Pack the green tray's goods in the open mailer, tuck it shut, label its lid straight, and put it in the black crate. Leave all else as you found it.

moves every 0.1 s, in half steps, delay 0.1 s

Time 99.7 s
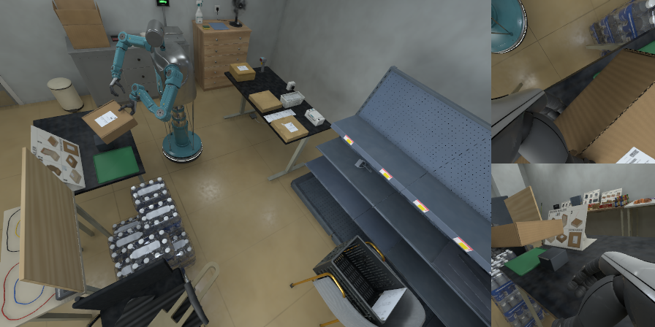C551 R278793644563559450438500422045t515517625i521577626m504577625e280720740 L317775560431521431485402485061t515489624i521413625m504413625e396757549

R500500500500498500500
B500500504
Lt501469494 B500500510
B500500517
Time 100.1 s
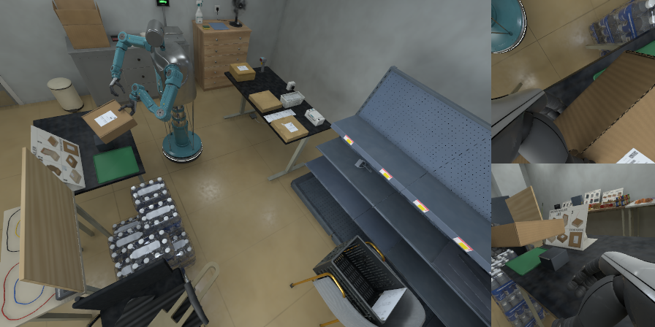C551 R278793644564559450439500421045t515517625i521577626m504577625e279720739 L318775560431521431485402485061t515489624i521413625m504413625e397757549

B500500524
B500500531
B500500538
B500500544
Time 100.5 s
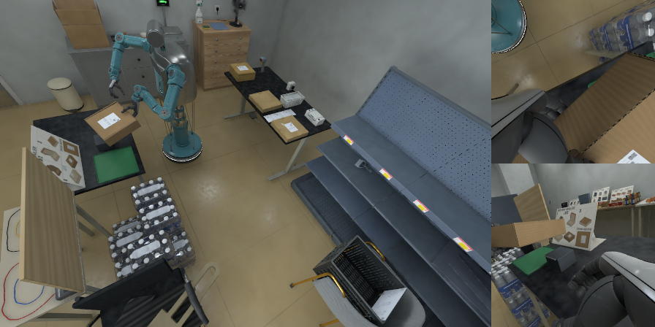C551 R281793634568559456446500416045t515517625i521577626m504577625e273720727 L327775554437521425487402484061t515489624i521413625m504413625e409757550

B500500550
B500500555
B500500560
B500500565
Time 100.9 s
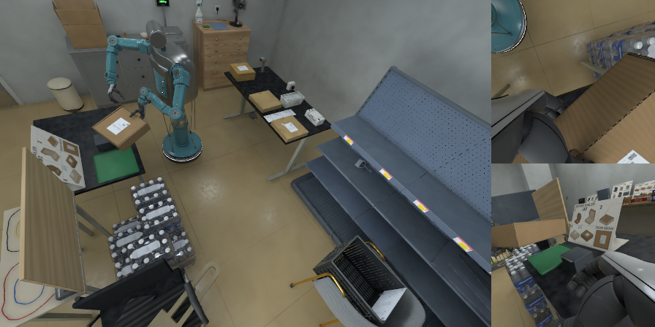C551 R288793617574559468460500409045t515517625i521577626m504577625e264720706 L346775545450521416489402482061t515489624i521413625m504413625e429757555

B500500569
B500500573
B500500576
Lt503468494 B500500578
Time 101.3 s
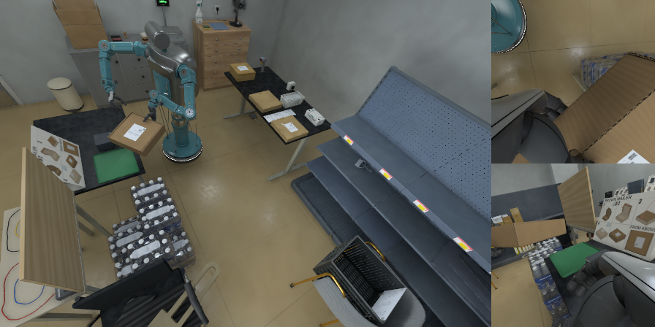C551 R299793598579559482478500403045t515517625i521577626m504577625e260720685 L370775539467521408493402481061t514489624i521413625m504413625e447757562

B500500580
B500500582
B500500583
B500500583
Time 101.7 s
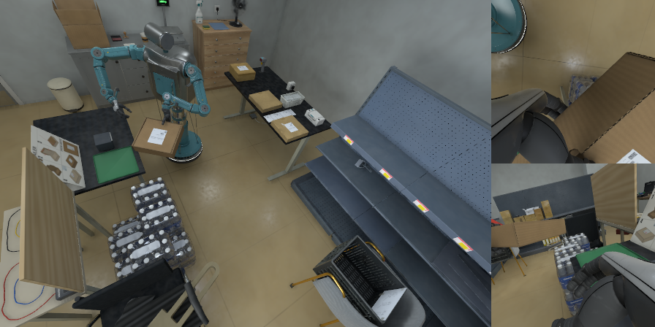C551 R319793578581559502502500400045t515517625i521577626m504577625e260720652 L403775537490521403498402479061t515489625i521413625m504413625e471757579

B500500582
B500500580
B500500579
B500500577
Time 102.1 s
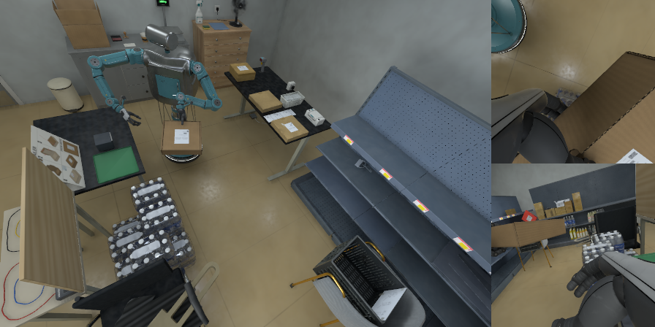C551 R348793561577559525530500405045t515517625i521577626m504577625e272720612 L439775546518521404504402480061t515489625i521413625m504413625e495757608

B500500574
B500500570
B500500566
B500500561
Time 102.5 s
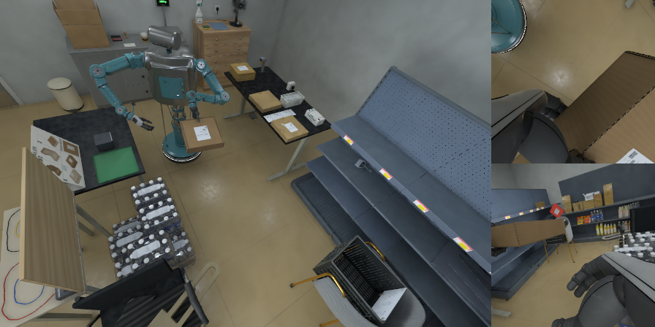C551 R373793554570559541551500414045t515517625i521577626m504577625e287720587 L466775559539521410508402481061t515489625i521413625m504413625e506757632

B500500556
B500500551
B500500546
B500500539
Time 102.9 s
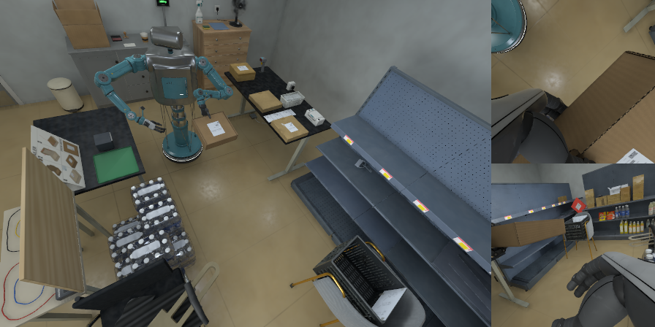C551 R390793552563559551563500422045t515517625i521577626m504577625e298720574 L481775572552521417511402483061t515489625i521413625m504413625e510757646

B500500533
B500500526
B500500519
B500500512
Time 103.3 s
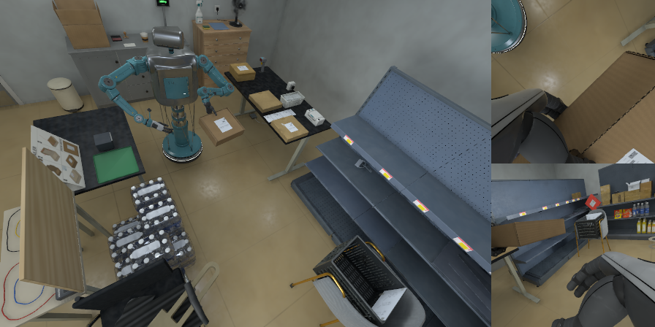C551 R403793553557559557571500429045t515517625i521577626m504577625e309720565 L491775581560521423513402484061t515489625i521413625m504413625e511757659

Lt502468493i500523498
hold
hold
Lt502466492i499525497m501511498
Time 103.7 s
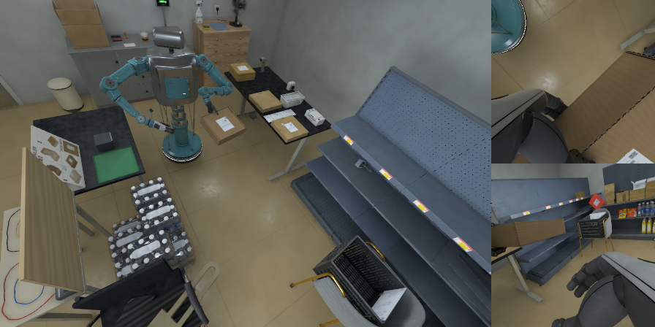C551 R405793553556559559572500431045t515517625i521577626m504577625e311720563 L493775584562521424513402484061t515489625i521413625m504413625e511757661

hold
hold
B501500500
B504502500
